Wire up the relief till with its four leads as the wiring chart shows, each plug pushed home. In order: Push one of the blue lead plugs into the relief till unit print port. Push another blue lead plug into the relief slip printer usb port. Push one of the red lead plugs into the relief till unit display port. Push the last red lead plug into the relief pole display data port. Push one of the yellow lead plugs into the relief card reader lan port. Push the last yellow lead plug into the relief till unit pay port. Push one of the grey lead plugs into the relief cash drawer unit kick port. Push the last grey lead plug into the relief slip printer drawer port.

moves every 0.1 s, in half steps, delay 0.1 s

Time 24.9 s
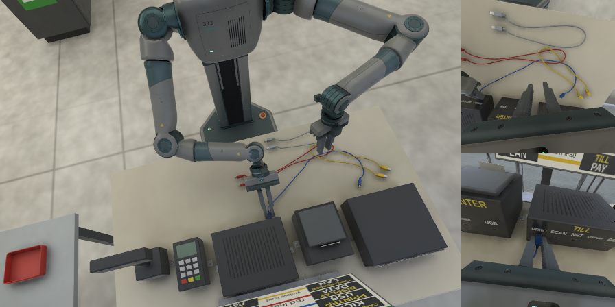C565 R506778306518558420402500478016e410736373 L561751363504598480587506549027e621680433

R499498488
R499498484
R500498482
R500498480
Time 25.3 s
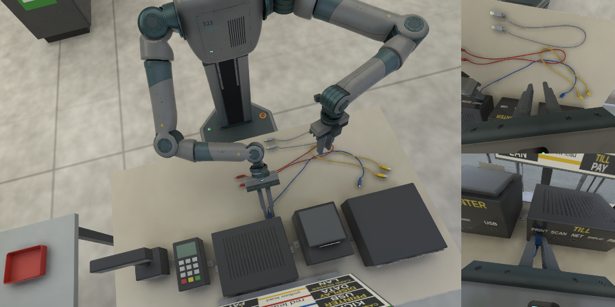C565 R507778306518558421402500478016e411736373 L561750363504598480587506549027e621680433

hold
R499498488
hold
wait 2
R499498492 L504502496500490500500
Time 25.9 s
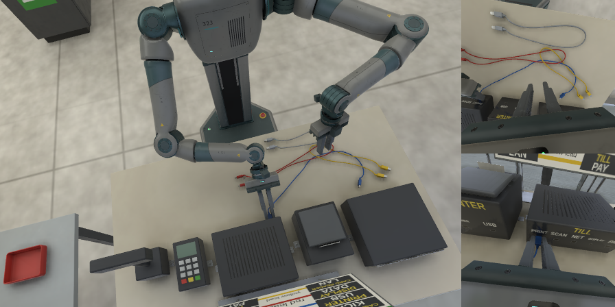C565 R507778305518558421402500478016e411736372 L561751363504598480587506549027e621680433

R498498496 L513506491498476502500
R498498500 L528510482498454502500
R498498502498500500514 L538512475496436504500
L547514472495422506500e495510493
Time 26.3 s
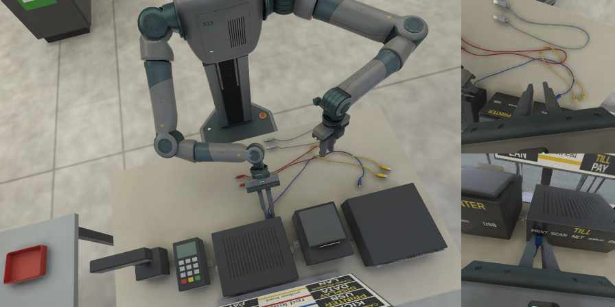C565 R507778305518558420402500478017e411736372 L564752361506598481577508563027e621681433

R498496504 L553516471495414506500e495508491
R495490514 L553518471495412508500
R492484523e494498495 L553518471497412508500
R491468537 L553516471497412508500
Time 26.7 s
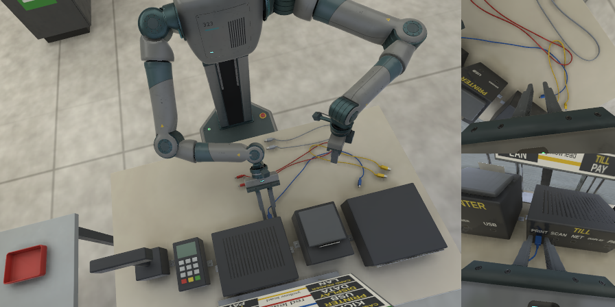C565 R507778305518557420402500478030e411737372 L573755356511598483538512592027e620682432

R488454549 L553518469497410508500
R487438559 L551518470497410510500
R486428565500500496506e489490493 L549518470499412510500
R497426576505496486500 L549518470499412512500
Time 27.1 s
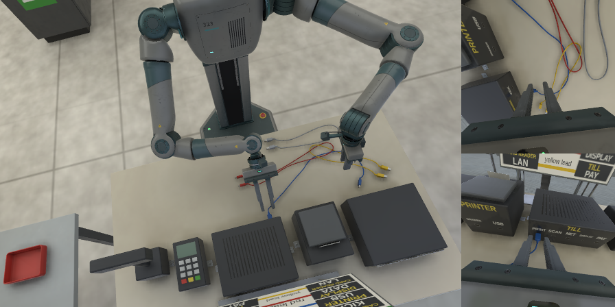C565 R505770314518557420403500478030e408736372 L582759350513599489485513598027e619685430

R512430589510492473500 L551518470499412512500
R531440605516486451500 L549518470501412512500
R546450617520482436500e450542540 L547516470501414514500e482512478
R555456621525478426500 L545516470501414514500
